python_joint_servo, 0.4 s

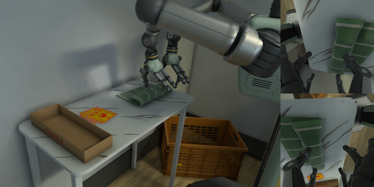R joints 114 32 -117 114 -59 19 1, 468 -97 95, -7 18 -98, -98 14 10, 86, tips 0 -53 145, 23 102 129, 0 51 147, -23 103 129. L joints 109 18 -111 98 -65 25 -19, 491 19 96, -14 -15 -98, 97 -20 -11, 86, tips 0 53 145, 23 -103 129, 0 -51 147, -23 -102 130. Torso joints 594. Base. Camera 85 960 516, 42 -81 -41, -87 -48 6
right.servo_j([1.998, 0.563, -2.043, 1.986, -1.036, 0.331, 0.012])
right.gripper.move(0.086)
right.move_thumb(0.000, -0.053, 0.145)
right.move_index(0.023, 0.102, 0.129)
right.move_middle(0.000, 0.051, 0.147)
right.move_ring(-0.023, 0.103, 0.129)
left.servo_j([1.903, 0.309, -1.942, 1.713, -1.127, 0.432, -0.326])
left.gripper.move(0.086)
left.move_thumb(0.000, 0.053, 0.145)
left.move_index(0.023, -0.103, 0.129)
left.move_middle(0.000, -0.051, 0.147)
left.move_ring(-0.023, -0.102, 0.130)
torso.move(0.594)
base.move(0.000, 0.000, 0.000)

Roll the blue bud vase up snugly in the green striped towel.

right.servo_j([1.943, 0.550, -2.065, 1.952, -1.011, 0.287, -0.017])
left.servo_j([1.856, 0.294, -1.965, 1.682, -1.102, 0.396, -0.346])
left.move_index(0.023, -0.102, 0.130)
left.move_ring(-0.023, -0.103, 0.129)
